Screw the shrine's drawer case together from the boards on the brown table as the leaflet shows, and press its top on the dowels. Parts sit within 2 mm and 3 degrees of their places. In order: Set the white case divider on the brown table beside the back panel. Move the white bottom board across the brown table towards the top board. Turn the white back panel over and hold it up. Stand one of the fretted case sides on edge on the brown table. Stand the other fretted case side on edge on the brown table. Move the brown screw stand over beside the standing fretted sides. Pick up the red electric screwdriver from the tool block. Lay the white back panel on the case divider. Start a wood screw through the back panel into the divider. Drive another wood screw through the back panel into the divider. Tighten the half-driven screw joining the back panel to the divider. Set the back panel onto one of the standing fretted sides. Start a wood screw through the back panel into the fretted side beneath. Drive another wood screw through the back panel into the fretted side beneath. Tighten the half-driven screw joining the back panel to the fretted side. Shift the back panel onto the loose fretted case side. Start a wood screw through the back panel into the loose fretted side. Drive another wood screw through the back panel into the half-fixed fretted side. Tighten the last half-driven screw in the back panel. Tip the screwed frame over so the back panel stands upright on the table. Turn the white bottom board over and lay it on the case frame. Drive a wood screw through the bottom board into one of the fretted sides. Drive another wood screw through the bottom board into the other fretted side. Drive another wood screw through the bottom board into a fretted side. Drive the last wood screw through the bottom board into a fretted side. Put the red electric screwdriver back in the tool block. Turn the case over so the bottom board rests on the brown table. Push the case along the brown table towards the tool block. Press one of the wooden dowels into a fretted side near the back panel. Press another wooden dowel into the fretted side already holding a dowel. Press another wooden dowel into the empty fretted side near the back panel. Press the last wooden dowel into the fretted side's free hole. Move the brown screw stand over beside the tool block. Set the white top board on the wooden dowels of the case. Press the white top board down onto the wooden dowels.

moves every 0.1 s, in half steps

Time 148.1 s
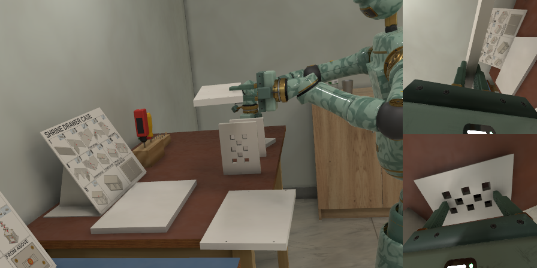C512 R541621743499600500552501585100e612559759 L517548597404500529500600500017e608562522

R517522501501494498500
R530522505501488498500
R543522508501486498500
R551520511500484497500
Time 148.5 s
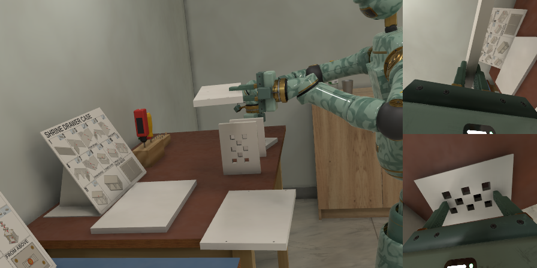C512 R544621743499600500548501588100e616560763 L516548596404500529500600500017e608562522

R553522511500484497500
R553522511500484497500
R553522511500484497500
R553520511500484497500
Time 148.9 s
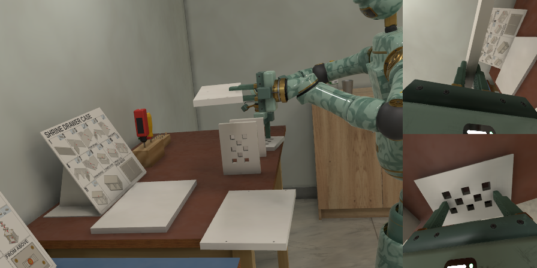C512 R555621745499600500536501593100e624559769 L516548596404500529500600500017e608562522

R553522511500484497500
R552522510500484497500
R552522510501484496500
R545522509501486496500
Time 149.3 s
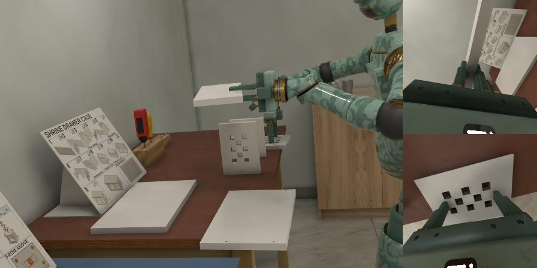C512 R563621747499600500527501596100e632559774 L516548597404500529500600500017e608562522

R535522509500490497500
R522522505501494498500
hold
hold
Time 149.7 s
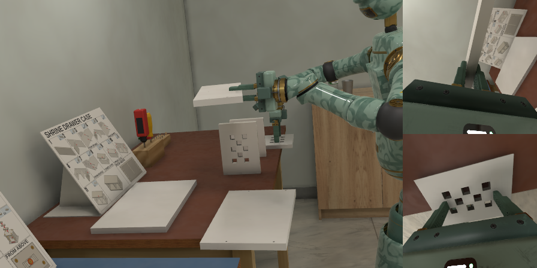C512 R568621747499600500521500598100e635559776 L516548597404500529500600500017e608562522

hold
R505498504
R507492504
R504474498500492503500
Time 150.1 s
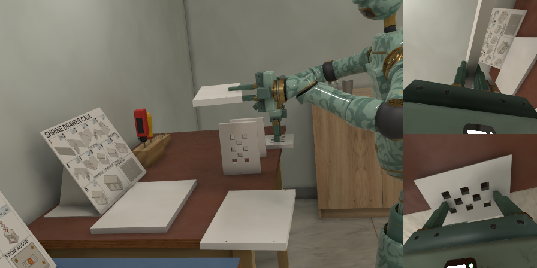C512 R569620748500600500520500598100e635558776 L516548597404500529500600500017e608563522

R506458492502482507500
R507462485504466514500
R507480480503452521500
R508494475503442524500
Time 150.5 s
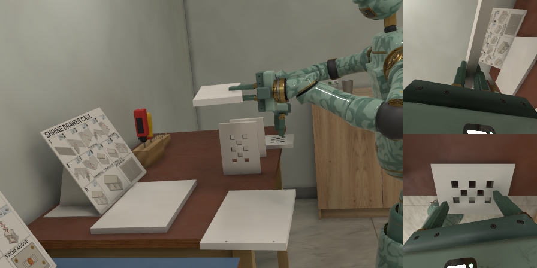C512 R570613745487599500492499600100e640556779 L516548597404500529500600500017e608562522

R509496474504438527500
R510498469504438529500
R510498469504440529500
R510498467503440531500
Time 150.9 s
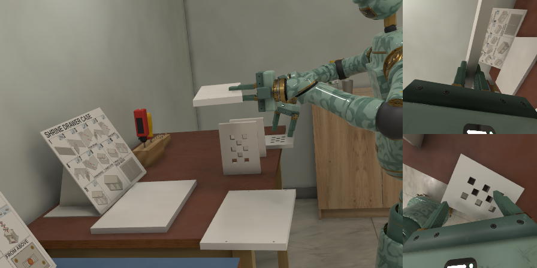C512 R572613738468594494450489586100e649558781 L516548597404500529500600500017e608562522

R511496465503440534460
R513496463504442535460
R514496462505444538468
R517496459503448542500
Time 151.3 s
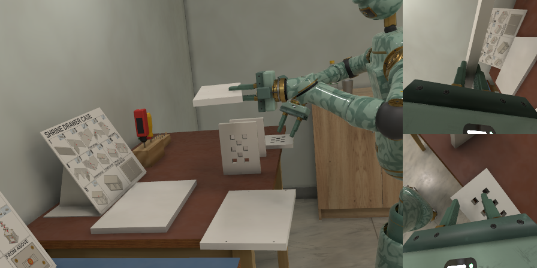C512 R574612730449584479425469558050e659557783 L516548597404500529500600500017e608562522

R516494456505452546500
R518494455507458551500
R518496455510466553500
R515504463511480552500
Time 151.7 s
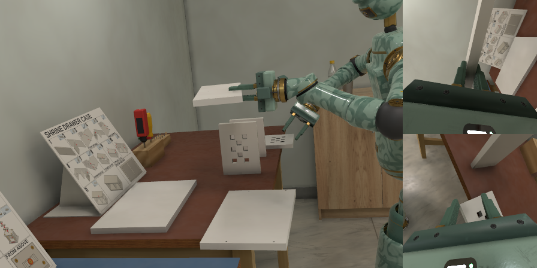C512 R577611721430563467429438534050e668556784 L516548597404500529500600500017e608562522

R512512471514492549500e526540491
R508518478518502547500e528568482
R506524484521512549500e530592471
R503528490526522553500e530610455
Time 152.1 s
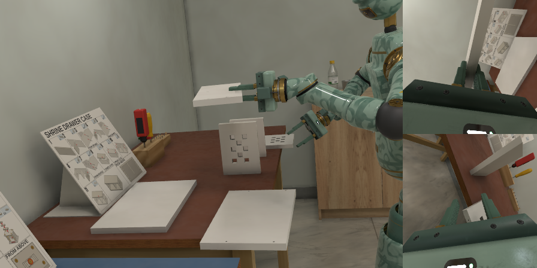C512 R579616717411539477456414526050e674569780 L516548597404500529500600500017e608562522

R504528495533530551500e532620438
R507528495535536545500e530622421
R508526496536540541500e525614411
R508522496534538534500
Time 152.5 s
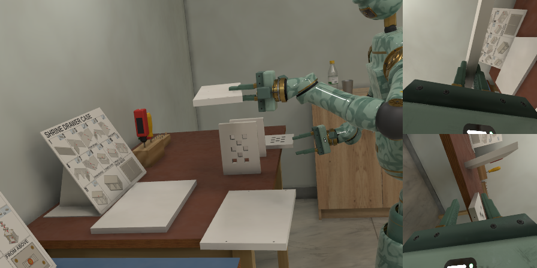C512 R580621716401514504487402512050e680593766 L516548597404500529500600500017e608562522

R508516496525530524500
R505510497515520516500
hold
hold
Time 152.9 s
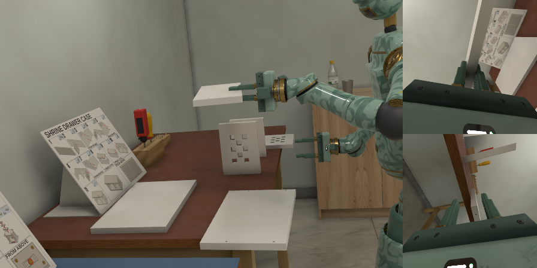C512 R581624716402500520500400500050e682603755 L516548597404500529500600500017e608562522

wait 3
R500500503
hold
hold
R500500500
hold
hold
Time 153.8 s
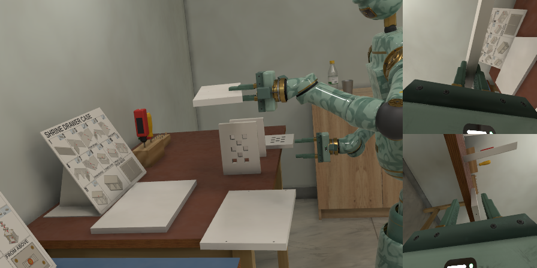C512 R580624716402500520500400500050e682603755 L516548597404500529500600500017e608562522

B498497500
B493490500
B487480500
B482472501
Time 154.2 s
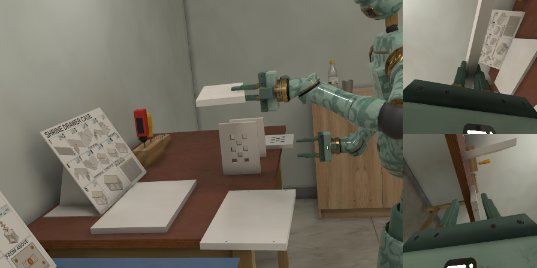C512 R584624719402500520500400500050e685603759 L519548600404500529500600500017e612562525

B478465501
B475461501
B474460501
B475461500
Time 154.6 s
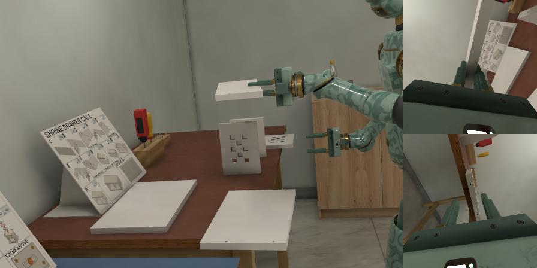C512 R597624732402500520500400500050e698603772 L533548613404500529500600500017e625562538

B477465500
B481470501
B486478501
B492488500
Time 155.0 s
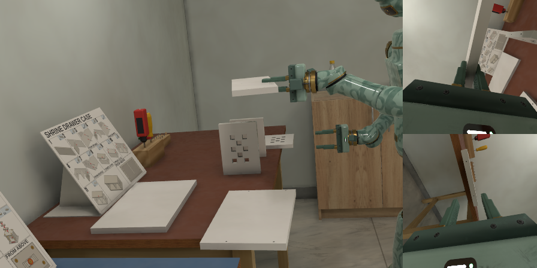C512 R607624742402500520500400500050e708603783 L543548623404500528500600500017e636562549

hold
hold
hold
hold
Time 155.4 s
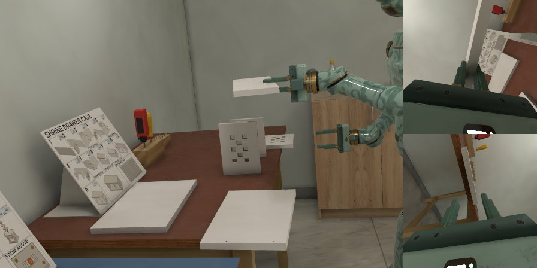C512 R608624744402500520500400500050e709603784 L544548625404500529500600500017e637562550

R485498503 L503496500
R464496506
R438494511 L500498500
R423494513
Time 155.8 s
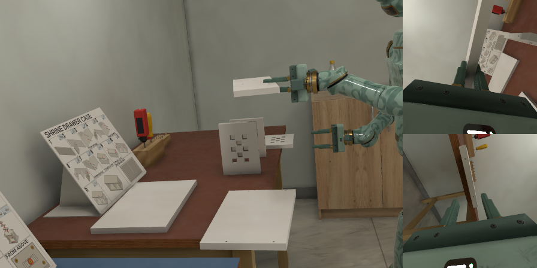C512 R600624745402500520500400500050e705604783 L544548624404500528500600500017e637562550

R434494512
R459496508
R483498504
R496498502
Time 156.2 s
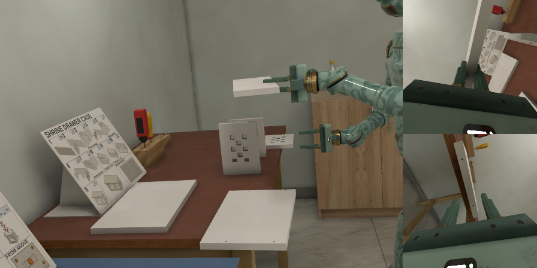C512 R591623747402500520500400500050e698606782 L544548625404500529500600500017e637563550

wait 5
R503498500
hold
R503500500
hold
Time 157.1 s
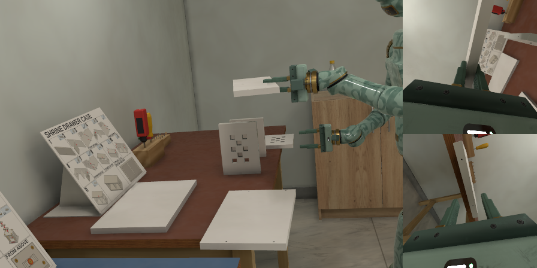C512 R590623747402500520500400500050e698605782 L544548625404500528500600500017e637563550

hold
R492494501
R480490504
R467492508e472498502
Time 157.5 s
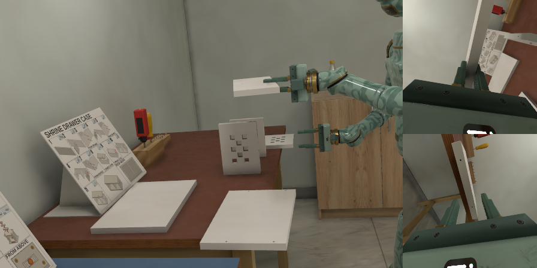C512 R588622747402500520500400500050e697606782 L544548625404500528500600500017e637563550

R458496509e466500500
R453496510e464502496
R455498509e467502493
R464498509e471500494
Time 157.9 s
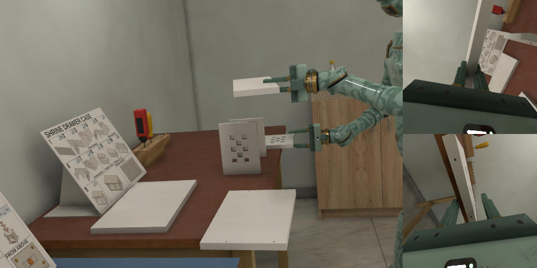C512 R579622749402500520500400500050e689606781 L544548625404500528500600500017e637563550

R474498506e480500496
R486498504e488500498
Re496500499
hold
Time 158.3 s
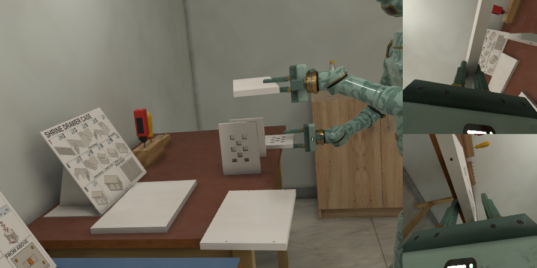C512 R575621750402500520500400500050e687606780 L544548625404500529500600500017e637563550

hold
R503500500500500500460
R503500500500500500460
R503498500500500500462
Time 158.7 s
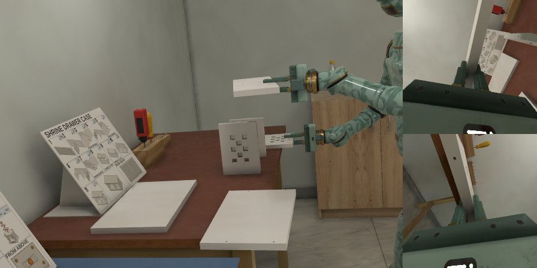C512 R575622750402500520500400500017e687606780 L544548625404500529500600500017e637563550

R500496500
hold
hold
hold
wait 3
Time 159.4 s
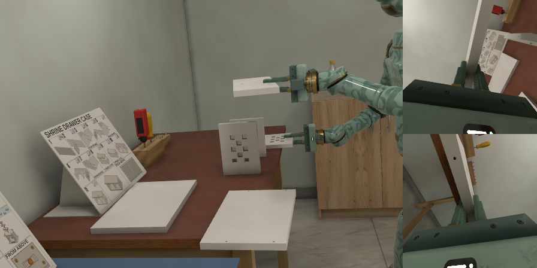C512 R575622750402501520499400500017e687606780 L544548625404500529500600500017e637563550

R503486500
R502472501504500501500
R497452500517500499500
R493436502532500496500
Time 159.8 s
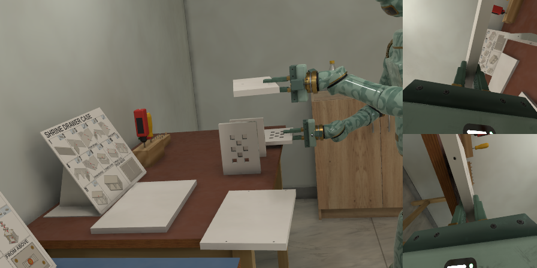C512 R574615750402501520498400492017e686605782 L544548625404500528500600500017e637563550

R489428504549500492500e470472529
R486430504560500491500e464466533
R483432504564500489500e463464529
R483432504567500489500e462462526
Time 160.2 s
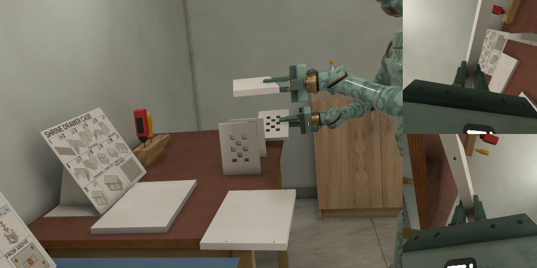C512 R571601751402501520489414450017e680598788 L544548625404500528500600500017e637563550

R482436506567500489500e462460523
R475444508564500489500e462462520
R463462510564500489500e457464513
R451478511567500489500
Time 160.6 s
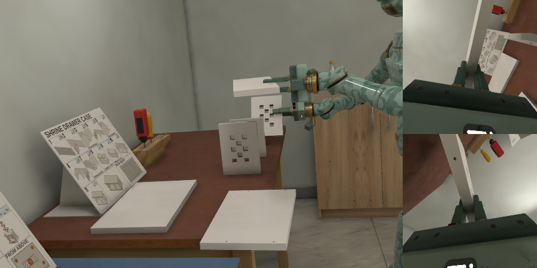C512 R564592753402500520482449416017e671590792 L544548625404500528500600500017e637563550

R444490513566500488500
R443496515563500488500
R450506513554498488500
R463516510543498492500
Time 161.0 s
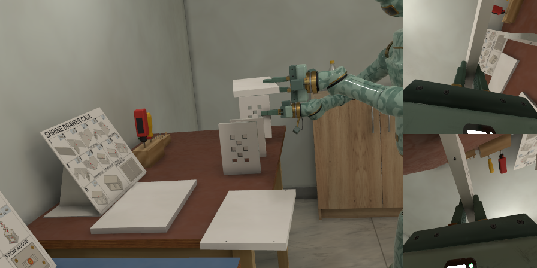C512 R553592755402500520480491402017e661584792 L544548625404500528500600500017e637563550

R479522506525500495500
R493520502511500499500
R500510500 L503494500
hold
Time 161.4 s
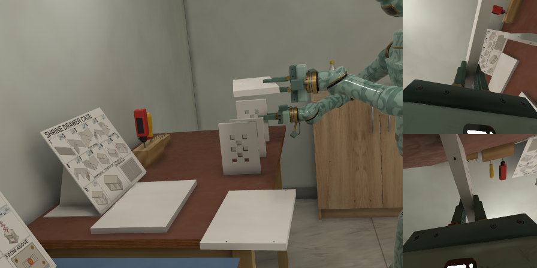C512 R551596756402500520480500402017e659584791 L544548625404500529500600500017e637562550

R503498500
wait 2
R503502500
R503506500
R503508500
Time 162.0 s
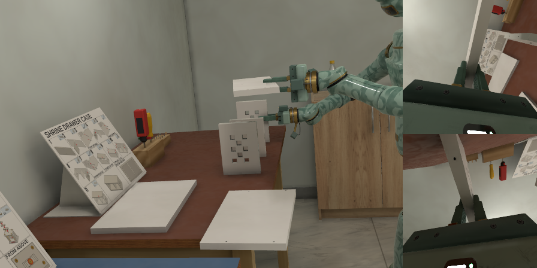C512 R551597756402500520480500402017e660584791 L544548625404500528500600500017e637562550

R501508498
R501508498
R503498500 L503496500
R502498501
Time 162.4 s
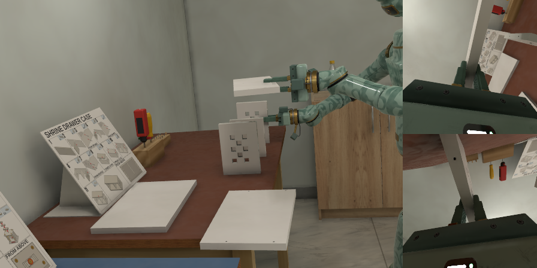C512 R551598756402499520480500402017e660585790 L545548624404500528500600500017e637562550

hold
hold
hold
hold
R502498501500500500533
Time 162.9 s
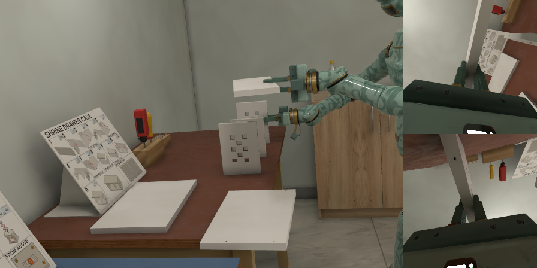C512 R551598756402500520480499402017e660585790 L544548624404500528500600500017e637562550

hold
hold
hold
hold
R507498498
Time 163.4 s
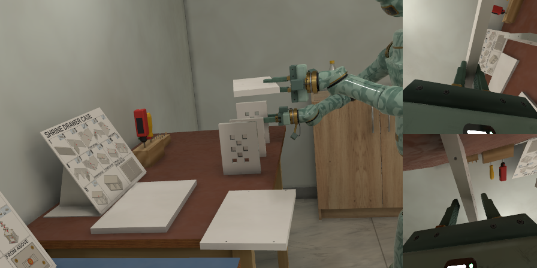C512 R551598756402500520480499402050e660585790 L544548624404500528500600500017e637562550

R517498496
R538498493
R557496488
R563490491487502500500
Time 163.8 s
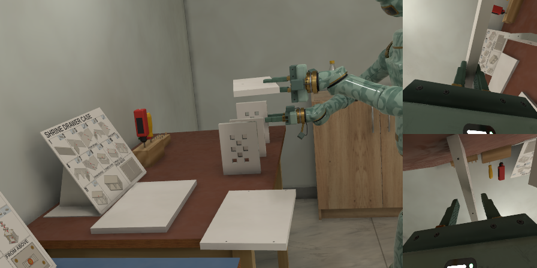C512 R560598754402501520480499402050e664585792 L544548624404500529500600500017e637562550

R558478497472504499500
R540462505447508497500
R522446514427510496500e514492512
R511438518415512496500e505488510
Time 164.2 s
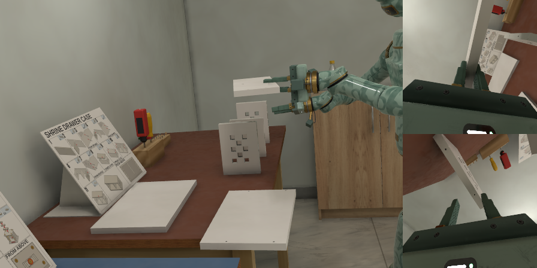C512 R567589756403512523474459412050e670585795 L544548624404500528500600500017e637562550

R509434521410514495536e501488508
R509434521410516495500
R509436518412520496500
R510442522413526494500
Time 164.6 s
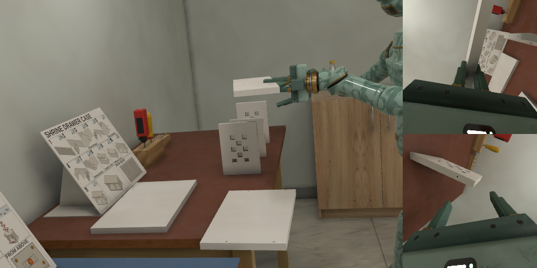C512 R568576760407530521464416460086e669584796 L544548624404500528500600500017e637562550

R512450529414530493500
R516466543417534493500e488498495
R520484557417538493500
R524496565420544492500 L502496501
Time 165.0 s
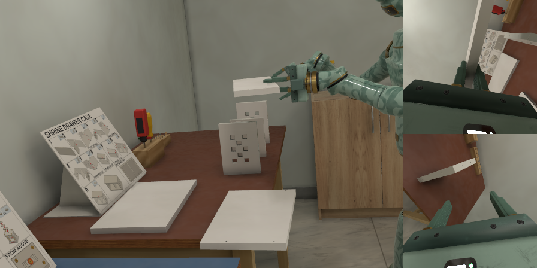C512 R572570770414548519457413525086e667584795 L544548624404500529500600500017e637562550

R526504569423548492500
R526504569426552492500
R526504572428554492500
R526504572430556490500
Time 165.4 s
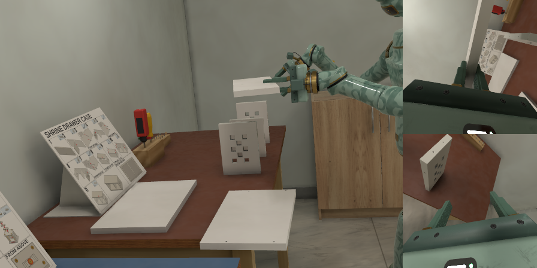C512 R577571785425564518473445579086e669583797 L544548624404500529500600500017e637562550

R526504569431558491500
R527502570434562491500
R528502569438566489500
R528502569442568488500
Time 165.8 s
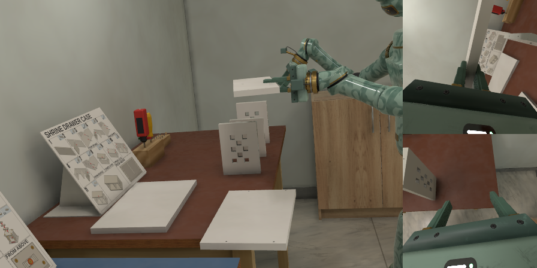C512 R582572799438577516513491599086e671577801 L544548625404500529500600500017e637562550

R528502569445570487500
R529502571447572489500
R529502571449574489500e503460518
R530500570454578487500e497460513
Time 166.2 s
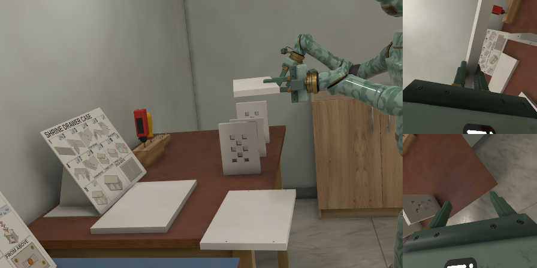C512 R588573814454588512562523575086e672568805 L544548625404500529500600500017e637563550

R528500569458580485500
R530502567463582485500
R528508563465582483500
R524522555469584484500
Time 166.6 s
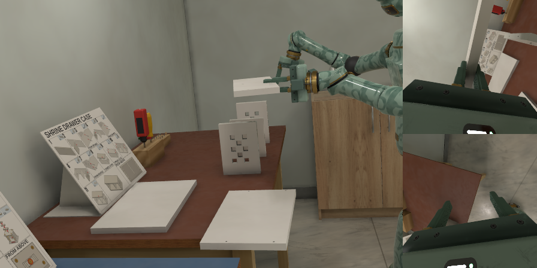C512 R593574828471595508594527519086e670559807 L544548625404500528500600500017e637562550

R522538542475584484500
R519554530480586483500
R516562521484586481500e477506491
R514566517486584480500
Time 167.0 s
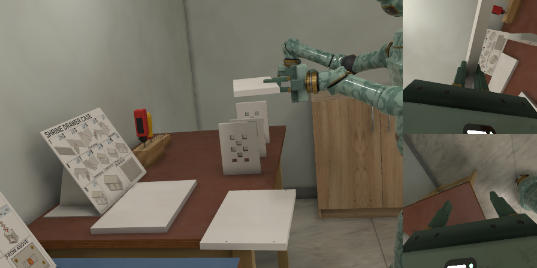C512 R597586834489599505589512456086e667557806 L544548625404500529500600500017e637562550

R513564516487580481500
R511546512490562487500
R508530506495540490500
R505512504498520496500
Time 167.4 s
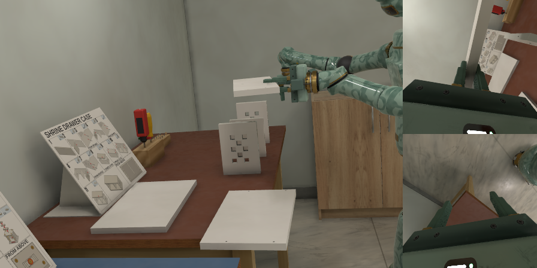C512 R598596837500600500565500424086e661557804 L544548625404500529500600500017e637562550

R502504501
hold
hold
hold
B501499501
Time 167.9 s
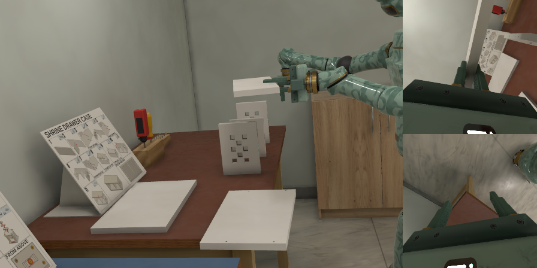C512 R598596837500600500564500423086e661557804 L544548625404500528500600500017e637563550

B503498503
B504497505
B506496508
B509494510
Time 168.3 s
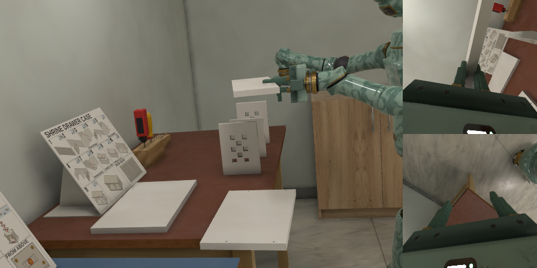C512 R593596836500600500566500425086e658557805 L544548623404500527500600500017e637563550

B511493512
B512492514
B514490517
B516489519
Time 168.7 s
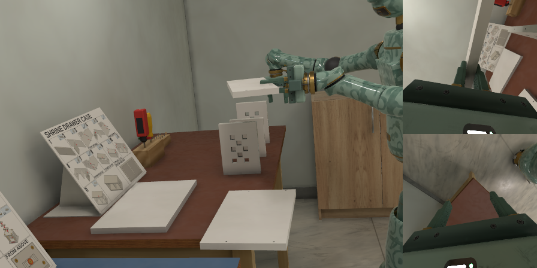C512 R582596836500600500569500428086e648557807 L541548621403500522500600500017e638563552

B518488521
B520487523
B521486524
B522486525
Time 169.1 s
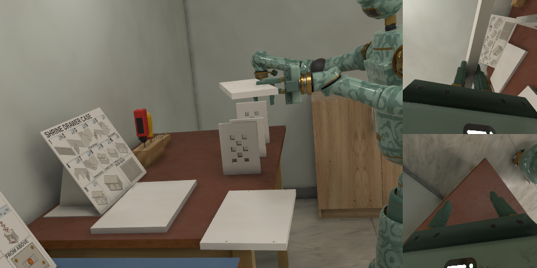C512 R563596834500600500574500433086e632557810 L538548617401500516500600500017e639563555

B523485527
B525484529
B526483530
B527483530
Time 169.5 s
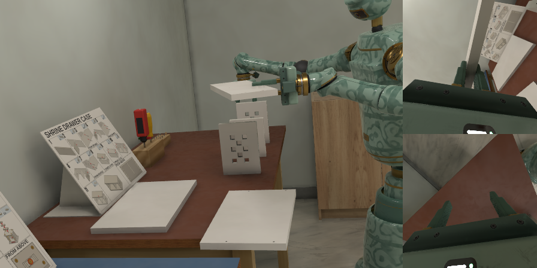C512 R541596830500600500579500439086e612557811 L534548612400500507500600500017e640562558

B527482531
B527482532
B528482533
B529482533
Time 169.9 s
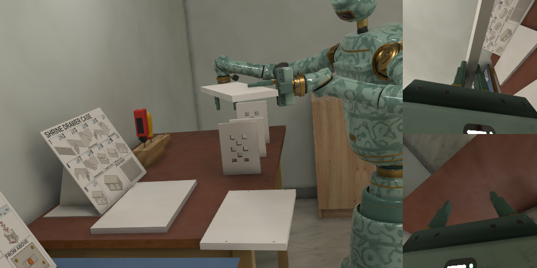C512 R516596823500600500585500447086e589557812 L530548605400500498500600500017e641563562

B529481533
B528481532
B528482532
B528482532
